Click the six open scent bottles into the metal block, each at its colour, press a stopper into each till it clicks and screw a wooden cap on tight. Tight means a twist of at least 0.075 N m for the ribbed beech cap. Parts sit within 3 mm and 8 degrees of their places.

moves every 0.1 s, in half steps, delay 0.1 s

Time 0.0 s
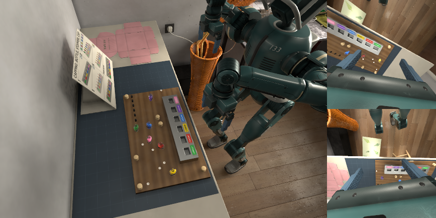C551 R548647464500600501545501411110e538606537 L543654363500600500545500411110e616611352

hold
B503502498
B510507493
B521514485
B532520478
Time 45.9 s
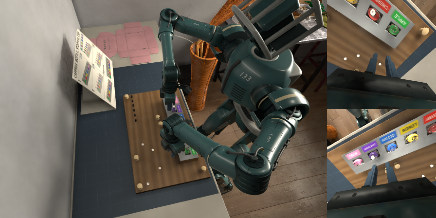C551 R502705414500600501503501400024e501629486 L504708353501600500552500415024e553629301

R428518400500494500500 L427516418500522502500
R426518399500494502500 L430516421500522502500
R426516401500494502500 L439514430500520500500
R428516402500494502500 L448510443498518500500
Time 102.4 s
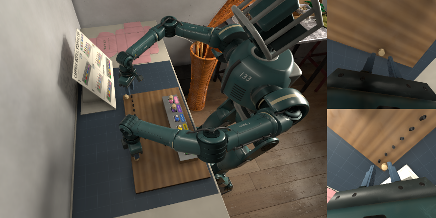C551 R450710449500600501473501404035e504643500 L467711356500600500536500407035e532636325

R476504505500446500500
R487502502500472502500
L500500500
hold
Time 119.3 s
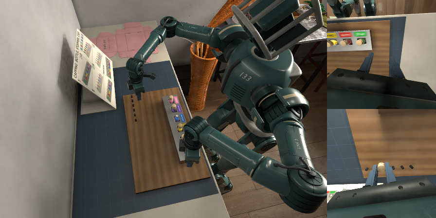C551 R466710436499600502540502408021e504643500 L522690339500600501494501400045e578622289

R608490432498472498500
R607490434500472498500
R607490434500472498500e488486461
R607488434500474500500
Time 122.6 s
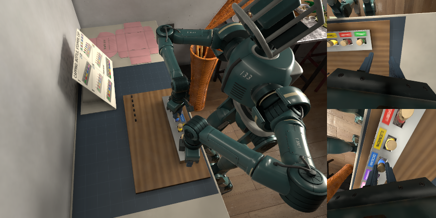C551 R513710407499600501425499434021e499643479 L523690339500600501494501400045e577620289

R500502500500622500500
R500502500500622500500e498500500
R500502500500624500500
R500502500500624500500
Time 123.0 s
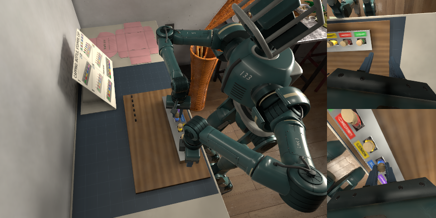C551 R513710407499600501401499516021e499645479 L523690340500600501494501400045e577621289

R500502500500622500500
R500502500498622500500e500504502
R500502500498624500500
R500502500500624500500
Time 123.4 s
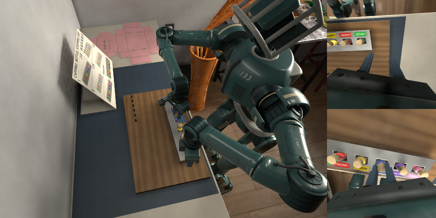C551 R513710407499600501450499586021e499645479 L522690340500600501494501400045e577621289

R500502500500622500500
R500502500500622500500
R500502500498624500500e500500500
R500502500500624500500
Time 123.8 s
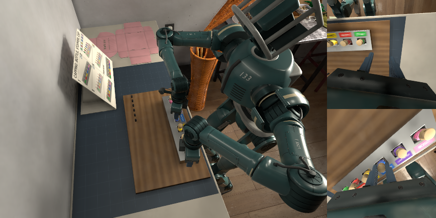C551 R513710407499600501535499594021e499647479 L522690339500600501494501400045e578621289

R500502500500614500500
R500502500500574500500
hold
hold
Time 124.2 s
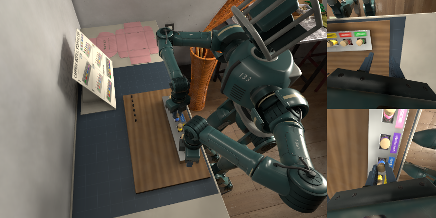C551 R513710407500600501585500553021e499647479 L522690339500600501494501400045e578622289

hold
R500502498500500500510
R500502498500500500509
hold
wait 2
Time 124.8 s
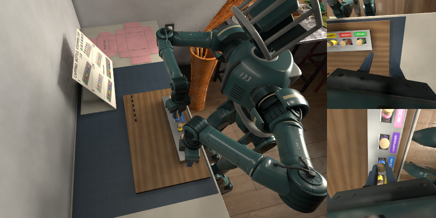C551 R513710407500600501585500552021e499647479 L522690340500600501494501400045e578622290

hold
hold
hold
R498498500500474500500
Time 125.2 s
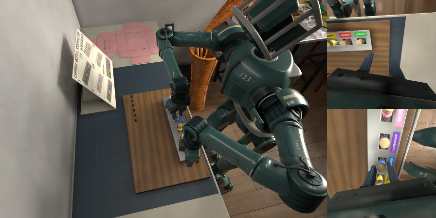C551 R514711406500600501585500552030e499647479 L522690339500600501494501400045e578622289

R500496500500426500500
R500496500500390500500
R500498500498378500500
R500500500498378500500e500490502
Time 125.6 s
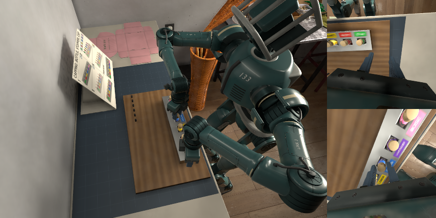C551 R513710406500600501554499584030e499647479 L522690339500600501494501400045e578622290

R500502500500378500500
R500500500500378502500
R500502500500376500500
R500500500500378500500
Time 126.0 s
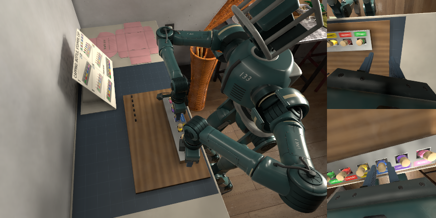C551 R513710406499600501470499595030e499646479 L522690339500600501494501400045e578622289

R500500500500378500500
R500500500500376500500e500492500
R500500500500376500500
R500500500500378500500
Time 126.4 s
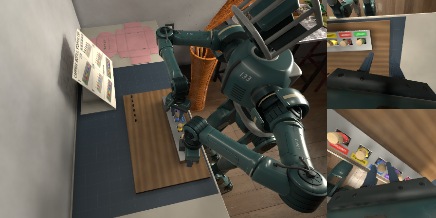C551 R513710406499600501407499537030e499645479 L522690339500600501494501400045e578622289

R500500500500378500500
R500500500500378500500
R500500500500378500500e500492500
R500500500500376500500
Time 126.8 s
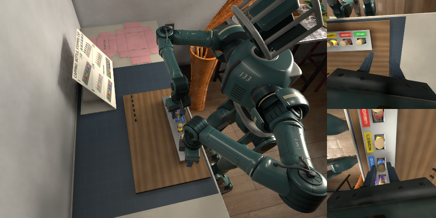C551 R513710406499600501412500452030e499645479 L522690339500600501494501400045e578622289

R500500500500376500500
R500500500500378498500
R500500500500378498500
R500500500500378500500
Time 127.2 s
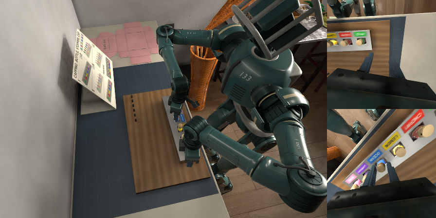C551 R513710406499600501481501402030e499644479 L522690339500600501494501400045e578622289

R500500500500378500500e500492502
R500500500500404500470
R500500500500450500500
hold
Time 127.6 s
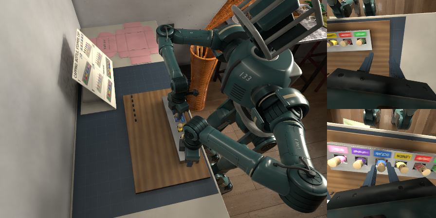C551 R513710407500600501558501419025e499643479 L522690339500600501494501400045e578622289

R500500500500498500500
R500500500500526500500
R500500500500572500500
R500500500500608500500
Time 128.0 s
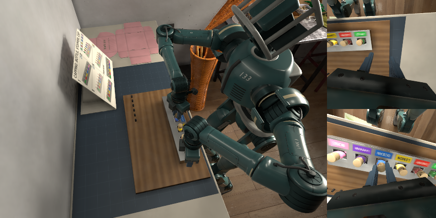C551 R513710407500600501559501419021e499643479 L522690339500600501494501400045e578622289

R500500500500620500500
R500500500500620500500
R500500500500622500500e500498498
R500500498500622500500
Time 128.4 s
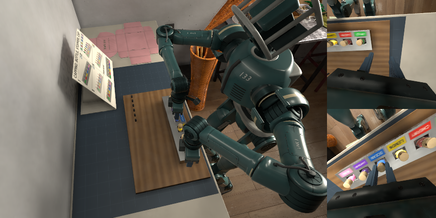C551 R513710407500600501482501402021e499644479 L522690339500600501494501400045e578622289

R500500498500620500500
R500500498500620500500
R500500498500622500500
R500500498500622500500
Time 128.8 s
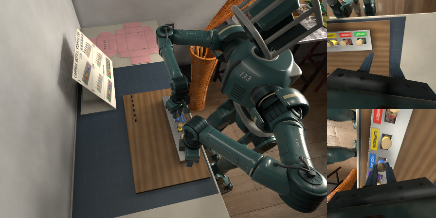C551 R513710407500600501413500450021e499644479 L522690340500600501494501400045e578622289

R500500498500620500500
R500500498500620500500e500498500
R500500498500622500500
R500500498500622502500
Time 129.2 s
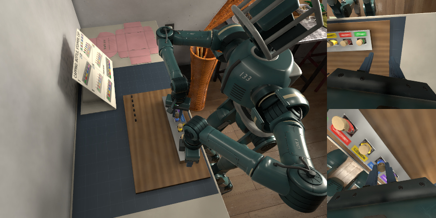C551 R513711407500600501406499534021e499645479 L522690340500600501494501400045e578622289

R500500498500622502500
R500500500500622500500
R498500500500620500500
R498500500500620500500
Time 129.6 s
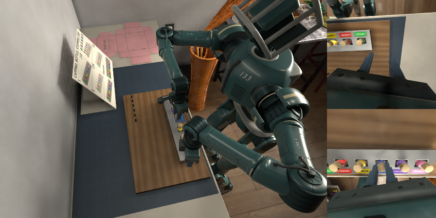C551 R513711407499600501466499594021e499646479 L522690339500600501494501400045e578621289

R498500500500622500500e500500500
R500500500500624500500
R502500498500624500500
R502500498500596500500
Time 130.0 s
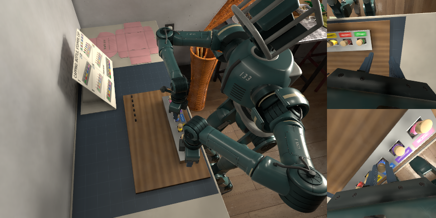C551 R513711407499600501549500587022e499647480 L522690340500600501494501400045e578622289

R500500500500550500500
hold
hold
hold
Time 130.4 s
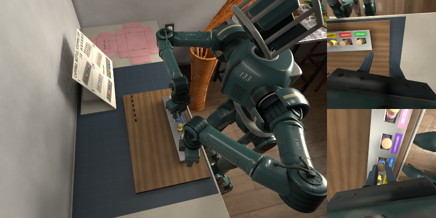C551 R514711407499600501581500558021e499648479 L522690339500600501494501400045e578621289

hold
R500500500500502500514
hold
hold
hold
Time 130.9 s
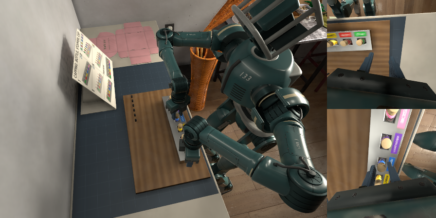C551 R513711407499600501582500558035e499648479 L522690339500600501494501400045e578621289

R500498500
R500490502
R497476505500498500510
R492458521500494500500
R486444538500490500500
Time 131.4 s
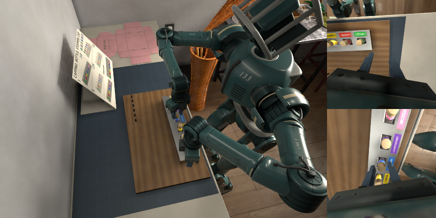C551 R513708407499600501581500558035e499647480 L522690339500600501494501400045e578622289

R479438561500486500500
R473438574500484500500
R473446574500484500500
R478456561500486500500
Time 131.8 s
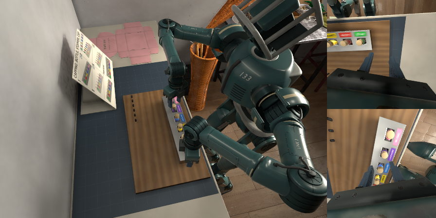C551 R510698416499600501577500564045e501641493 L522690339500600501494501400045e578622289

R486474540
R492488521502496498500
hold
R500498500
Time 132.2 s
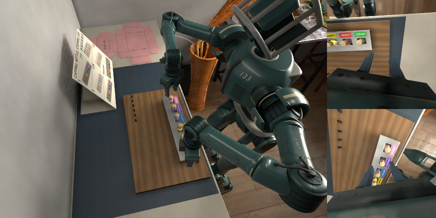C551 R506690428500600501571500570045e505639503 L522690340500600501494501400045e578622289

hold
hold
hold
hold
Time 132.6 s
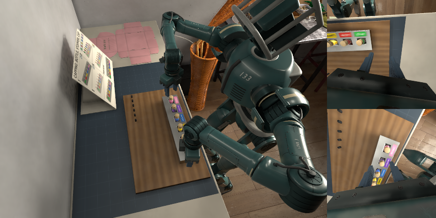C551 R506690428500600501571499571045e505638502 L522690339500600501494501400045e578622289

hold
hold
hold
hold
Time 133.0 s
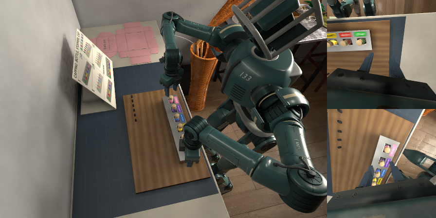C551 R506690428500600501571499570045e505638502 L522690339500600501494501400045e578621289

done
